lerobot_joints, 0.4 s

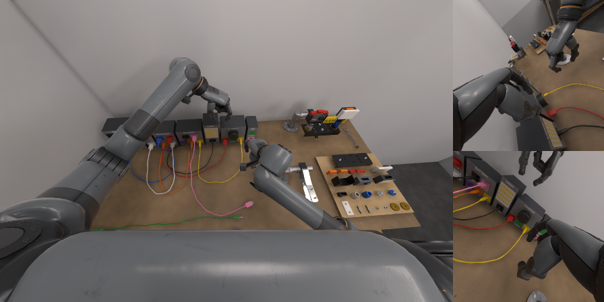R joints -2 36 -44 133 -5 -75 50, 431 -101 936, 5 4 -100, 99 13 6, 28, tips 19 15 119, 27 77 115, 6 43 75, -13 39 67. L joints 43 29 -30 96 75 -83 -34, 569 24 1029, -3 -4 -100, -9 100 -4, 13, tips 25 -24 124, 26 -71 124, 6 -35 77, -12 -33 68. Torso joints 746. Base. Head 0 58. Camera 120 0 1486, 53 0 -85, 0 -100 0
{"right_j1.pos": -2.3, "right_j2.pos": 35.8, "right_j3.pos": -44.3, "right_j4.pos": 132.9, "right_j5.pos": -5.4, "right_j6.pos": -75.3, "right_j7.pos": 49.7, "right_grip.pos": 29, "right_thumb_x.pos": 19.2, "right_thumb_y.pos": 15.3, "right_thumb_z.pos": 118.7, "right_index_x.pos": 26.6, "right_index_y.pos": 77.4, "right_index_z.pos": 114.8, "right_middle_x.pos": 5.6, "right_middle_y.pos": 42.6, "right_middle_z.pos": 75.2, "right_ring_x.pos": -13.0, "right_ring_y.pos": 39.5, "right_ring_z.pos": 66.7, "left_j1.pos": 42.6, "left_j2.pos": 29.1, "left_j3.pos": -30.5, "left_j4.pos": 96.1, "left_j5.pos": 74.6, "left_j6.pos": -82.7, "left_j7.pos": -34.1, "left_grip.pos": 13, "left_thumb_x.pos": 24.8, "left_thumb_y.pos": -24.1, "left_thumb_z.pos": 124.3, "left_index_x.pos": 25.8, "left_index_y.pos": -71.5, "left_index_z.pos": 124.5, "left_middle_x.pos": 5.6, "left_middle_y.pos": -35.1, "left_middle_z.pos": 76.7, "left_ring_x.pos": -12.4, "left_ring_y.pos": -32.9, "left_ring_z.pos": 67.8, "t1.pos": 746.1, "forward.pos": 0.0, "left.pos": 0.0, "turn_left.pos": 0.0, "pan.pos": -0.1, "tilt.pos": 58.1}

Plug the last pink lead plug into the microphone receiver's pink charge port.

{"right_j1.pos": -18.6, "right_j2.pos": 42.4, "right_j3.pos": -51.8, "right_j4.pos": 140.5, "right_j5.pos": -21.3, "right_j6.pos": -68.6, "right_j7.pos": 54.1, "right_grip.pos": 20, "right_thumb_x.pos": 17.2, "right_thumb_y.pos": 21.3, "right_thumb_z.pos": 107.6, "right_index_x.pos": 26.6, "right_index_y.pos": 71.1, "right_index_z.pos": 108.8, "right_middle_x.pos": 5.6, "right_middle_y.pos": 43.7, "right_middle_z.pos": 75.4, "right_ring_x.pos": -13.5, "right_ring_y.pos": 40.2, "right_ring_z.pos": 66.8, "left_j1.pos": 42.7, "left_j2.pos": 29.1, "left_j3.pos": -30.5, "left_j4.pos": 96.0, "left_j5.pos": 74.6, "left_j6.pos": -82.7, "left_j7.pos": -34.1, "left_grip.pos": 13, "left_thumb_x.pos": 24.6, "left_thumb_y.pos": -24.3, "left_thumb_z.pos": 124.2, "left_index_x.pos": 25.5, "left_index_y.pos": -71.4, "left_index_z.pos": 124.3, "left_middle_x.pos": 5.6, "left_middle_y.pos": -35.1, "left_middle_z.pos": 76.8, "left_ring_x.pos": -12.7, "left_ring_y.pos": -33.2, "left_ring_z.pos": 67.2, "t1.pos": 746.1, "forward.pos": 0.0, "left.pos": 0.0, "turn_left.pos": 0.0, "pan.pos": -0.1, "tilt.pos": 58.1}
